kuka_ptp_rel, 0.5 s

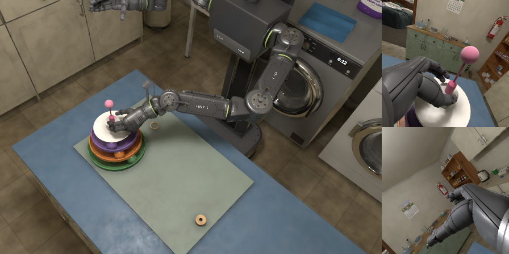R joints 125 52 -104 123 18 -81 171, 579 -190 470, 92 40 0, 39 -90 21, 81, tips 13 -10 103, 18 89 104, 3 90 105, -11 90 102, -24 88 86. L joints 79 20 -78 73 38 -37 114, 717 -39 191, 31 -81 -50, -93 -36 0, 35, tips 13 -16 104, 20 -63 105, 5 -64 105, -8 -35 54, -18 -33 48. Torso joints 666. Base. Camera 1065 539 1076, -47 -34 -81, -68 73 8

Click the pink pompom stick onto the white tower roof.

R: PTP_REL {A1 -0.04, A2 0.07, A3 -0.03, A4 -0.02, A5 -0.05, A6 0.09, A7 0.02}
L: PTP_REL {A1 2.34, A2 15.95, A3 0.85, A4 14.99, A5 7.82, A6 -1.70, A7 -3.40}
L: GRIP(65.4)
L: SET_thumb({thumb_x -0.1, thumb_y 13.5, thumb_z 0.1})
L: SET_index({index_x -0.1, index_y -13.3, index_z 0.3})
L: SET_middle({middle_x -0.1, middle_y -14.6, middle_z 0.1})
L: SET_ring({ring_x 0.0, ring_y 0.6, ring_z 1.1})
L: SET_little({little_x 0.3, little_y -0.2, little_z 1.1})
